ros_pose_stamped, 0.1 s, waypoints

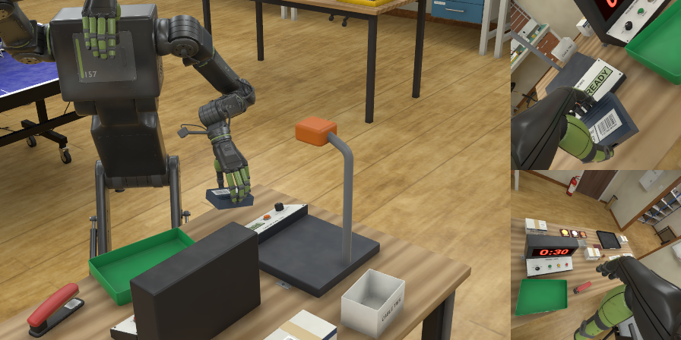R 418 85 1310, 0 0 -100, 100 0 0, 96, tips 15 -12 123, 21 106 124, 4 106 125, -13 107 122, -28 104 102. L 278 325 841, 1 0 -100, -90 -44 -1, 75, tips 16 -5 125, 21 -95 126, 4 -95 125, -13 -89 121, -27 -90 109. Camera 1976 365 1748, -90 2 -45, 4 100 -4
right_pose: {position: {x: 0.4178, y: 0.0848, z: 1.3104}, orientation: {x: 0.707, y: 0.707, z: -0.001, w: 0.000}}
right_gripper: {position: 0.0960}
right_thumb: {thumb_x: 0.0149, thumb_y: -0.0120, thumb_z: 0.1231}
right_index: {index_x: 0.0211, index_y: 0.1056, index_z: 0.1242}
right_middle: {middle_x: 0.0039, middle_y: 0.1063, middle_z: 0.1253}
right_ring: {ring_x: -0.0126, ring_y: 0.1067, ring_z: 0.1216}
right_little: {little_x: -0.0282, little_y: 0.1043, little_z: 0.1022}
left_pose: {position: {x: 0.2781, y: 0.3250, z: 0.8408}, orientation: {x: -0.848, y: 0.530, z: -0.007, w: 0.002}}
left_gripper: {position: 0.0745}
left_thumb: {thumb_x: 0.0157, thumb_y: -0.0053, thumb_z: 0.1249}
left_index: {index_x: 0.0206, index_y: -0.0949, index_z: 0.1260}
left_middle: {middle_x: 0.0038, middle_y: -0.0948, middle_z: 0.1255}
left_ring: {ring_x: -0.0127, ring_y: -0.0891, ring_z: 0.1212}
left_little: {little_x: -0.0273, little_y: -0.0897, little_z: 0.1090}

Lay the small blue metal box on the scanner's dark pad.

right_pose: {position: {x: 0.4178, y: 0.0847, z: 1.3103}, orientation: {x: 0.707, y: 0.707, z: -0.001, w: 0.000}}
left_pose: {position: {x: 0.3205, y: 0.3656, z: 0.8651}, orientation: {x: -0.864, y: 0.503, z: 0.006, w: 0.010}}
left_gripper: {position: 0.0601}
left_thumb: {thumb_x: 0.0156, thumb_y: -0.0333, thumb_z: 0.1219}
left_index: {index_x: 0.0204, index_y: -0.0816, index_z: 0.1270}
left_middle: {middle_x: 0.0038, middle_y: -0.0838, middle_z: 0.1245}
left_ring: {ring_x: -0.0127, ring_y: -0.0902, ring_z: 0.1212}
left_little: {little_x: -0.0280, little_y: -0.0934, little_z: 0.1076}
